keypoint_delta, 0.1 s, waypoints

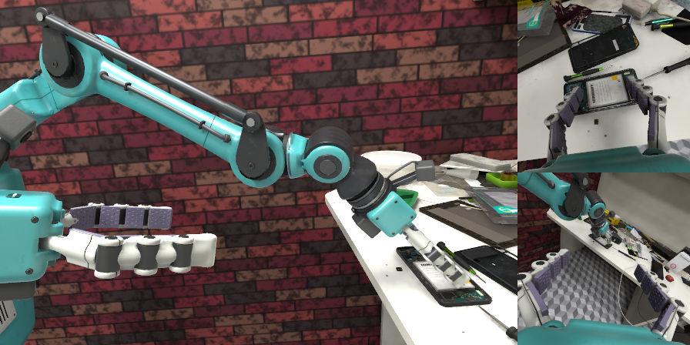R -77 134 278, 84 29 46, 51 -14 -85, 116. L 269 298 454, 69 73 1, 1 1 -100, 84. Camera 332, -2 28 96, 100 7 0

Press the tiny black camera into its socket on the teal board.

R500500501500500499500499499 L458481533492499522506501441
